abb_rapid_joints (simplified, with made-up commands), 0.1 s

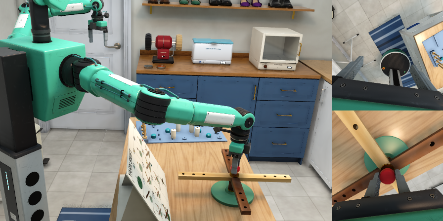R joints 93 105 -109 81 -88 75 52, 299 -794 123, 0 0 -100, 97 25 0, 34. L joints 121 43 -103 95 -67 98 -129, 568 251 431, 0 0 -100, 0 -100 0, 110. Torso joints 727. Base. Camera -814 -1265 818, 75 55 -37, 60 -80 4
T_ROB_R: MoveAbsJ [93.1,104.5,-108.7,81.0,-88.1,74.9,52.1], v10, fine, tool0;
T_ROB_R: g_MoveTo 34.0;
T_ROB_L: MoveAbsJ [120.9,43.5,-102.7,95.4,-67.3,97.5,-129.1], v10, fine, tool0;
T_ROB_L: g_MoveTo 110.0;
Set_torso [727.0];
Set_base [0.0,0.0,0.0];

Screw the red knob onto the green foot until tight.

T_ROB_R: MoveAbsJ [95.9,104.8,-111.2,81.2,-89.1,74.8,79.4], v150, fine, tool0;
T_ROB_R: g_MoveTo 0.1;
T_ROB_L: MoveAbsJ [120.6,43.7,-102.9,95.8,-67.6,97.1,-129.0], v40, fine, tool0;
Set_torso [732.1];
